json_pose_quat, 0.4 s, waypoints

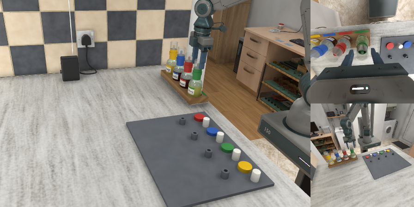R 385 -315 177, 0 -1 -100, -1 100 -1, 53. Camera 961 712 603, -32 -82 -47, -94 33 6
{"arm": {"position": [0.385, -0.315, 0.177], "rotation": [0.001, -0.005, 1.000, -0.004], "gripper": 0.053}}

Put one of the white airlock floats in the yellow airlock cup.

{"arm": {"position": [0.389, -0.296, 0.229]}}
